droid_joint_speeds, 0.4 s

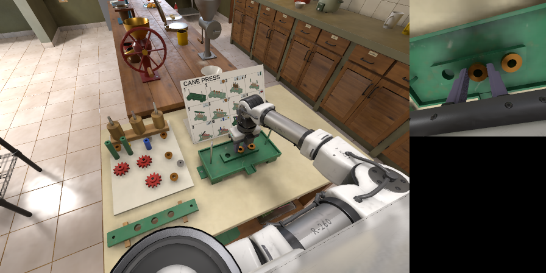R joints 94 91 -100 103 -91 80 9, 609 -339 88, 0 0 -100, 1 -100 0, 32. Torso joints 671. Base. Head -22 49. Camera 243 -29 680, 61 -25 -75, -37 -93 0

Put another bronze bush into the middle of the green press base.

[-0.01, -0.03, -0.04, -0.01, -0.03, -0.03, 0.00, 1.00, 0.000, 0.000, 0.000, 0.000, 0.00, 0.00]
